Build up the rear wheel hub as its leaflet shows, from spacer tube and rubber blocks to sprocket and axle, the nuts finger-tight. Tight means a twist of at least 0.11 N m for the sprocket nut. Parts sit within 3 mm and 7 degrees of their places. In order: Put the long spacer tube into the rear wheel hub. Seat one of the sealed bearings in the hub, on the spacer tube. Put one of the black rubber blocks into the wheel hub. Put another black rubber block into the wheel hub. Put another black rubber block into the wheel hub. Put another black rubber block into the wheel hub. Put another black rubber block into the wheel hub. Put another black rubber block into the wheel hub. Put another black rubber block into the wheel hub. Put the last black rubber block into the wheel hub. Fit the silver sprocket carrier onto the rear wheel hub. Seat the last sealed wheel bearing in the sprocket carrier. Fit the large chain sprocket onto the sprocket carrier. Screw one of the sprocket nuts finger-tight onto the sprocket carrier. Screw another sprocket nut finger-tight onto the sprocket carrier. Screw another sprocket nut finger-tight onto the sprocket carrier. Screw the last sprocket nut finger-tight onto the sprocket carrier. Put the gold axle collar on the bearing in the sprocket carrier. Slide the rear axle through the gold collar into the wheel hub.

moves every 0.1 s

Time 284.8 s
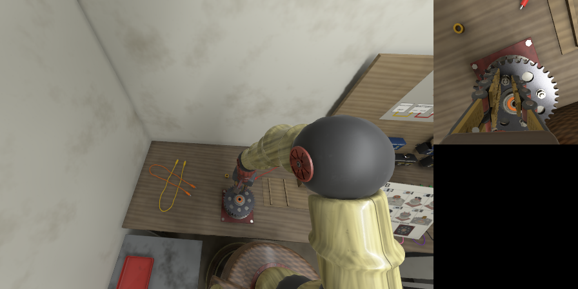C556 R530709331500600500594500467019e541549280

R500498499500445501500
R500498499500454501500
R501499498500472500500
hold
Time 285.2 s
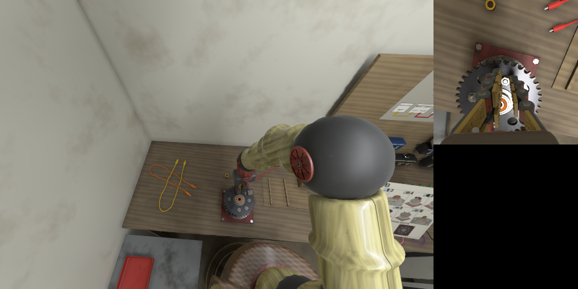C556 R530709331500600500598500522012e541549280

hold
hold
hold
hold
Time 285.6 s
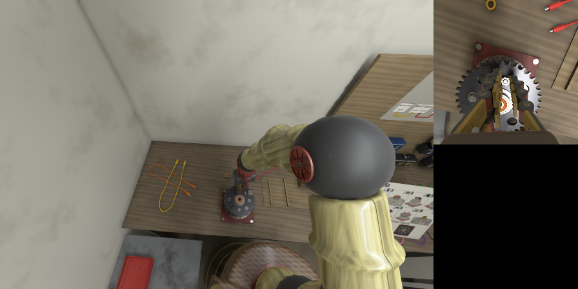C556 R530709331500600500598500521011e541549280

R501498498500520500500
R500498498500540500500
R500498499500552500500
R500498499500557500500
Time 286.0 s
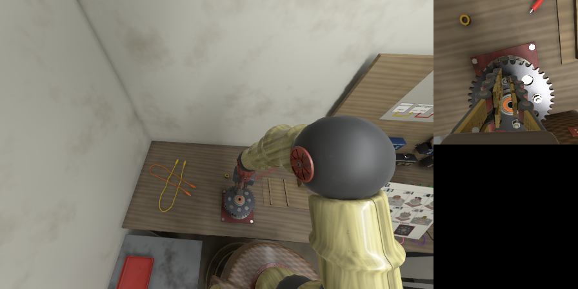C556 R530709331500600500593500462011e541549280

R501498499500559499500
R501498499500559499500
R500498499500559499500
R500499499501559500500
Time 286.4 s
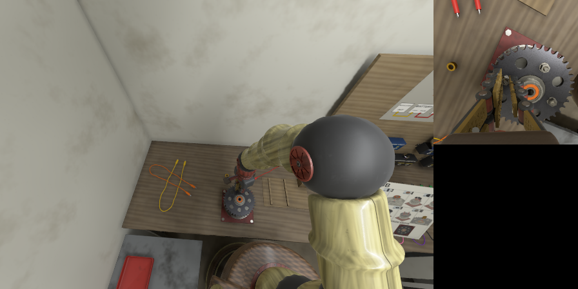C556 R530709331500600499529499404011e541549280

R501499499501559500500
R501499499501560499500
R501499499500560499500
R500498499500558500510
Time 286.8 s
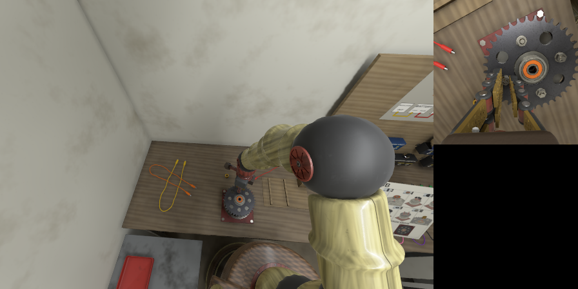C555 R530709331500600500444500417011e541549280

R501498499500554500507
R501499499500547499500
R501499498500528499500
R500498498501506500500
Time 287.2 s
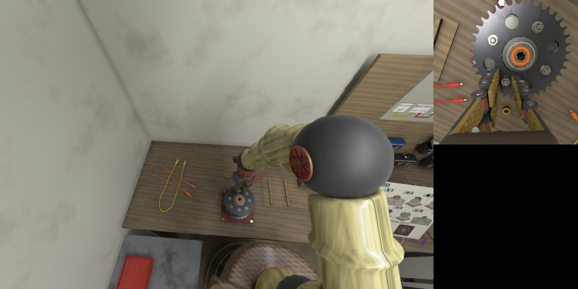C556 R530709331500600500409500458018e541549280

R500498499501482500500
R500498499500462500500
R501499499500449500500
R501499499500443501500
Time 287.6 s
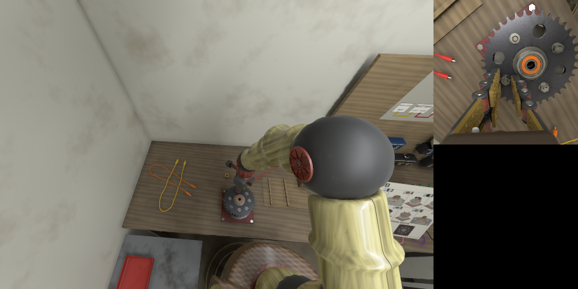C556 R530709331500600500448500414018e541549280

R501498498500441501500
R500498498500441500500
R500498498500441500500
R500498499500441500500
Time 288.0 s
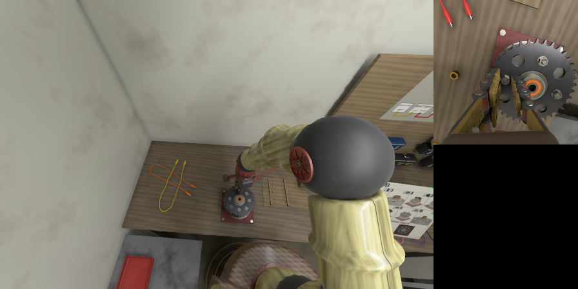C555 R530709331500600500533500406018e541549280

R501498499500440501500
R501499499500440501500
R501499499500441500500
R501498499500442500482
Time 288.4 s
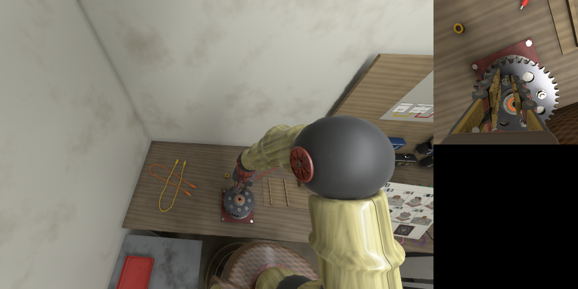C556 R530709331500600500594500467018e541549280

R500498499500446500500
R500498499500453500500
R501499499500472500500
R501499499500490500500
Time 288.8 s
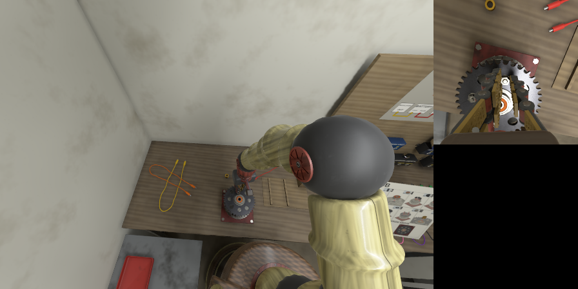C555 R530709331500600500598500521012e541549280

hold
hold
hold
hold
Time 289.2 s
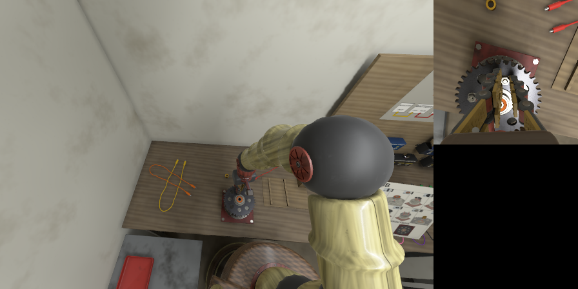C555 R530709331500600500598500522012e541549280

R501498499500520500500
R501499499500540500500
R500499499500552500500
R500499499501557500500
